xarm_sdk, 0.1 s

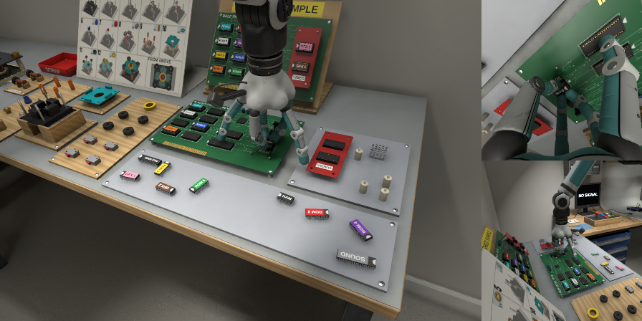R 636 110 28, 0 0 -100, 95 32 0, 13, tips 0 -15 146, 89 -29 145, 9 12 146, -8 12 146, -89 -29 145. Camera 269 -257 406, 48 60 -64, 74 -67 -7
arm.set_servo_cartesian([636.0, 110.1, 27.8, -180.0, -0.1, 108.6])
arm.set_gripper_position(72)
arm.move_thumb(0.0, -15.1, 146.3)
arm.move_index(89.5, -28.8, 145.0)
arm.move_middle(8.9, 11.6, 146.0)
arm.move_ring(-8.4, 11.7, 146.0)
arm.move_little(-89.1, -28.9, 145.1)

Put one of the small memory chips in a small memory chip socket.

arm.set_servo_cartesian([635.5, 109.8, 26.9, -179.9, -0.1, 108.6])
arm.set_gripper_position(76)
arm.move_thumb(0.0, -15.9, 146.2)
arm.move_index(89.6, -28.7, 145.0)
arm.move_middle(8.9, 12.6, 146.0)
arm.move_ring(-8.4, 12.7, 146.0)
arm.move_little(-88.8, -28.8, 145.3)
